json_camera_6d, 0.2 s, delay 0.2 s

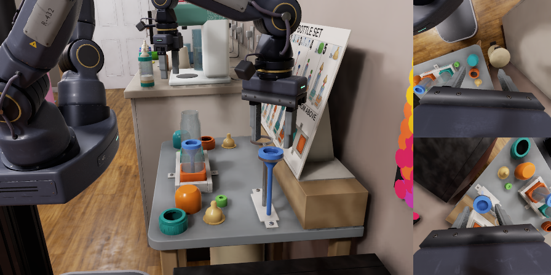R 126 0 673, 3 93 36, -78 -20 59, 59. L -117 -209 1114, 3 93 36, 34 -35 88, 75. Base. Camera 432, -3 -93 -36
{"right": {"position": [0.126, 0.000, 0.673], "rotation": [-0.624, 0.299, -0.722, -0.780, -0.200, 0.593], "gripper": 0.059}, "left": {"position": [-0.117, -0.209, 1.114], "rotation": [-0.942, -0.094, 0.324, 0.336, -0.348, 0.875], "gripper": 0.075}, "base": [0.000, 0.000, 0.000]}

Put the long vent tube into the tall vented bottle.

{"right": {"position": [0.127, 0.020, 0.681], "rotation": [-0.625, 0.298, -0.722, -0.780, -0.199, 0.593], "gripper": 0.056}, "left": {"position": [-0.117, -0.209, 1.114], "rotation": [-0.941, -0.093, 0.324, 0.336, -0.347, 0.876], "gripper": 0.075}, "base": [0.000, 0.000, 0.000]}
